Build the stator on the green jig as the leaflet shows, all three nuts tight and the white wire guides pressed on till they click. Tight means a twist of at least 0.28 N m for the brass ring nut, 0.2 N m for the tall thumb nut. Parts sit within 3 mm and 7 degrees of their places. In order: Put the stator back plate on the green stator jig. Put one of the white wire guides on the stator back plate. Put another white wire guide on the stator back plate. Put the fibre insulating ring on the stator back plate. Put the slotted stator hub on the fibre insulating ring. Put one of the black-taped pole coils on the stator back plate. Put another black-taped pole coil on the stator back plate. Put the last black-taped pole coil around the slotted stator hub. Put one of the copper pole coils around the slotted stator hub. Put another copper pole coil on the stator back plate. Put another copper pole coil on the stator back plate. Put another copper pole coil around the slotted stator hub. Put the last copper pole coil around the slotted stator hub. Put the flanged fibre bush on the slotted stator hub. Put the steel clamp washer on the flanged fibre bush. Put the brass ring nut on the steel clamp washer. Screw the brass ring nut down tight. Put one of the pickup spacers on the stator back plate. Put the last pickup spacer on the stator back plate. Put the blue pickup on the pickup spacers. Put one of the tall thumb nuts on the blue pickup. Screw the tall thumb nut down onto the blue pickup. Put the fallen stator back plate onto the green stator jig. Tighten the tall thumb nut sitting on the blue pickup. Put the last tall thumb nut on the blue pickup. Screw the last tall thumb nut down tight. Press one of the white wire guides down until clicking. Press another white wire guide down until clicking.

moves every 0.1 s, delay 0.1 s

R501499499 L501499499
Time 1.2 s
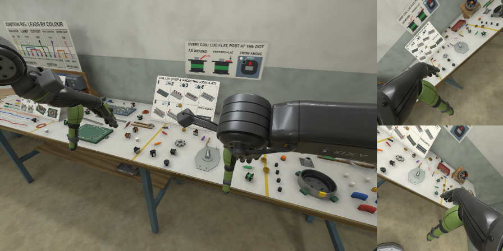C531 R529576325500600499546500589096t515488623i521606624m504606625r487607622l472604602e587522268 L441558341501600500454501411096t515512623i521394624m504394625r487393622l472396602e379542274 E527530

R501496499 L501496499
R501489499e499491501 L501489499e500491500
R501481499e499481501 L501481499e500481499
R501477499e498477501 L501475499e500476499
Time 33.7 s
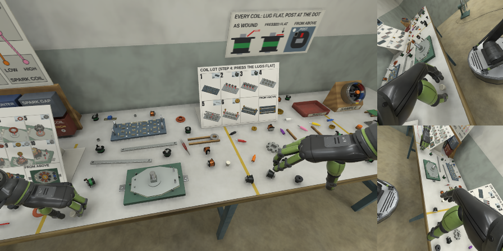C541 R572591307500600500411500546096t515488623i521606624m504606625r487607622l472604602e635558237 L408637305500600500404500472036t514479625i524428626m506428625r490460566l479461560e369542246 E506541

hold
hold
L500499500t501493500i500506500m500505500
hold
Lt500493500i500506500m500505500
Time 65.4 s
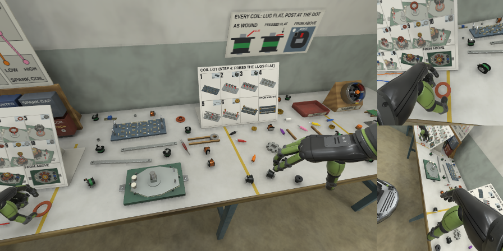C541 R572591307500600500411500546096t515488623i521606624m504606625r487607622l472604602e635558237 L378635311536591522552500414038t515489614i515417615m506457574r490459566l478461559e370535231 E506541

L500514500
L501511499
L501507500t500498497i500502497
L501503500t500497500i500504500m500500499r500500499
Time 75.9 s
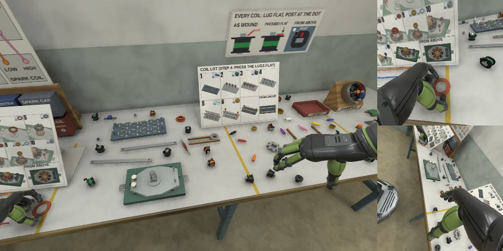C541 R572590307500600500411500546096t515488623i521606624m504606625r487607622l472604602e635558237 L379642311536591522552500414029t515483610i516423611m506455565r490457557l478459552e369539236 E506541

L500497500
hold
L501498500
hold
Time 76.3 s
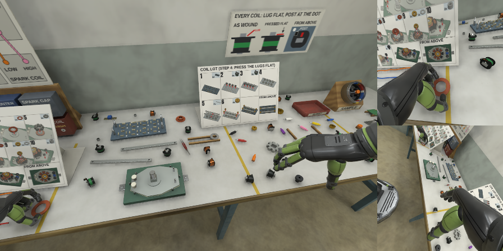C541 R572590307500600500411500546096t515488623i521606624m504606625r487607622l472604602e635558237 L378641311536591522552500414029t515483610i516423611m506455565r490457557l478459552e369538235 E506541

hold
L501495500
L501491500
L500490500
L500489500
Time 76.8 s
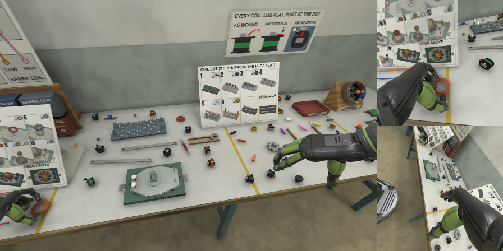C541 R572590307500600500411500546096t515488623i521606624m504606625r487607622l472604602e635558237 L379639311536591522552500414029t515483610i516423611m506455565r490457557l478459552e369537235 E506541

L500479500
L501470500
L500466500
L501468500
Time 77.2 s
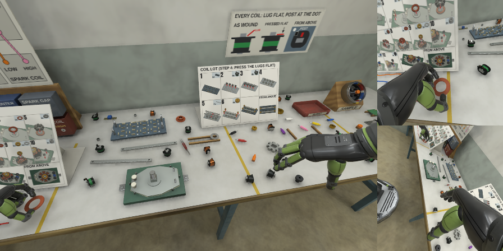C541 R572590307500600500411500546096t515488623i521606624m504606625r487607622l472604602e635558237 L379631311536591522552500414029t515483610i516423611m506455565r490457557l478459552e371530232 E506541

L501479500
hold
hold
hold
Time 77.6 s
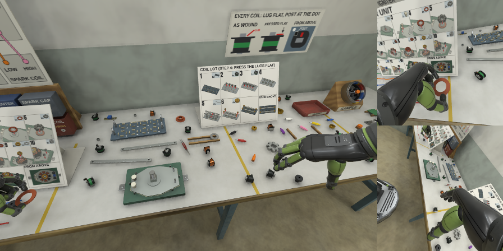C541 R571590307500600500411500546096t515488623i521606624m504606625r487607622l472604602e635558238 L378622311536591522552500414029t515483610i516423611m506455565r490457557l478459552e374523230 E506541

hold
hold
L502486501500502500500
L505473502500504500500
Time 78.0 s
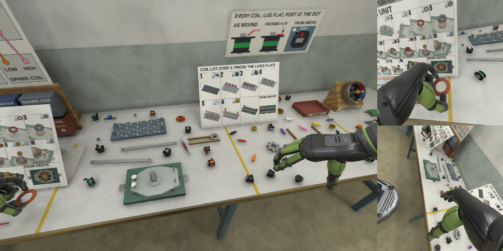C541 R572590307500600500411500546096t515488623i521606624m504606625r487607622l472604602e635558237 L379622311536591521551500414029t515483610i516423611m506455565r490457557l478459552e374523230 E506541

L516468505500506500500
L530469509500508500500
L540480512500509500500
L546491513500509500500
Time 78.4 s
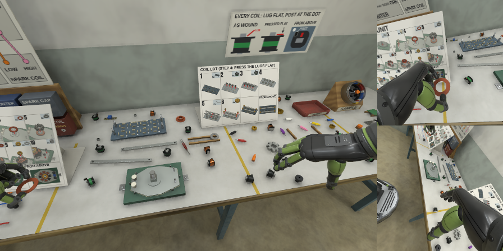C541 R572590307500600500411500546096t515488623i521606624m504606625r487607622l472604602e635558238 L388608314538591518542500409029t515483610i516423611m506455565r490457557l478459552e378515228 E506541

L548498514500508499500
L548499515500508499500
L548499515501508499500
L548499514501508500500
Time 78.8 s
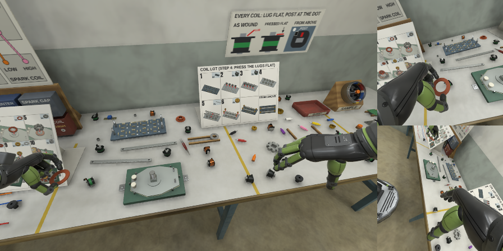C541 R572590307500600500411500546096t515488623i521606624m504606625r487607622l472604602e635558237 L409608320540591512530500405029t515483610i516423611m506455565r490457557l478459552e383506244 E506541

L548499513501509500500
L548499514500509499500
L548498514500508499500
L548498514501508500500
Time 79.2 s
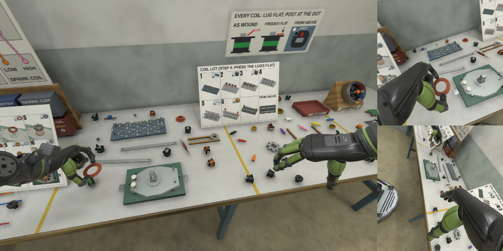C541 R571590307500600500411500546096t515488623i521606624m504606625r487607622l472604602e635558237 L431608326542591507517499401029t515483610i516423611m506455565r490457557l478459552e390502263 E506541

L548499513501508500500
L547499513500508499500
L548498512500509499500e524502530
L539499508501508499500e513505522
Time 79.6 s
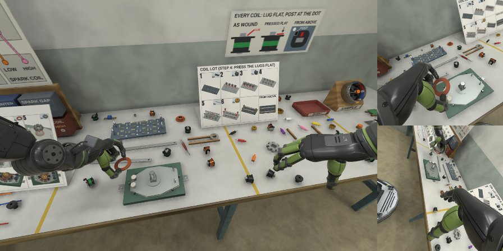C541 R571591307500600500411500546096t515488623i521606624m504606625r487607622l472604602e634558237 L452608331542591501504499400029t515483610i516423611m506455565r490457557l478459552e404500280 E506541

L519499504e503505510
Le498503501
L498498499
hold
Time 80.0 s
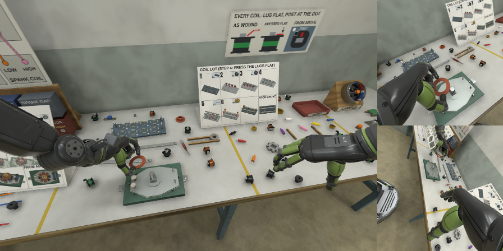C541 R571591307500600500411500546096t515488623i521606624m504606625r487607622l472604602e634558237 L461608333542591499499500400029t515483610i516423611m506455565r490457557l478459552e408502286 E506541

hold
hold
Lt499499499
L498499499
hold
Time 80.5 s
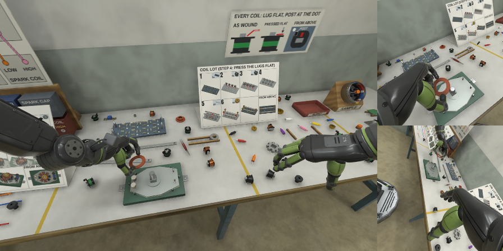C541 R571591307500600500411500546096t515488623i521606624m504606625r487607622l472604602e634558237 L460608333543590499499500400029t515483610i516423611m506455565r490457557l478459552e407502286 E506541

Lt500499500
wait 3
Lt501498500
hold
hold
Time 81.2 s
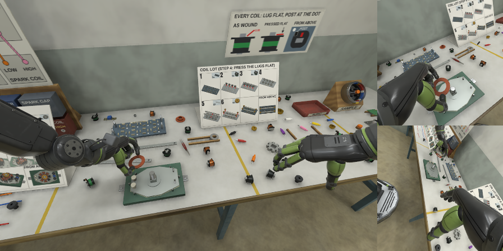C541 R571591307500600500411500546096t515488623i521606624m504606625r487607622l472604602e634558237 L460608333543590499499500400029t515483610i516423611m506455565r490457557l478459552e407502286 E506541

Lt500499500
hold
hold
L499500499500505500500
L500500499500510500500
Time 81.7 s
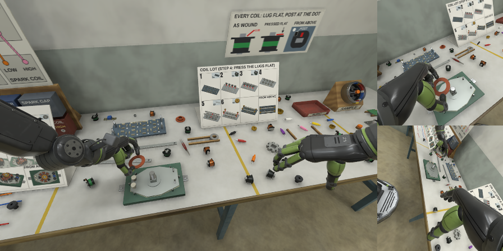C541 R571591307500600500411500546096t515488623i521606624m504606625r487607622l472604602e634558237 L460608333543591499498500400029t515483610i516423611m506455565r490457557l478459552e407502286 E506541

L505503500501512500500
L510507501501512501500
L512509502501512502500
L513509502501512502500
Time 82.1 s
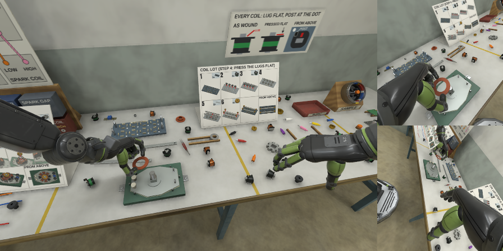C541 R571591307500600500411500546096t515488623i521606624m504606625r487607622l472604602e635558237 L464611333541591492480500402029t515483610i516423611m506455565r490457557l478459552e403506287 E506541

L513509501501512502500
L511510500501511502500
L506512500500507501500
L502514500
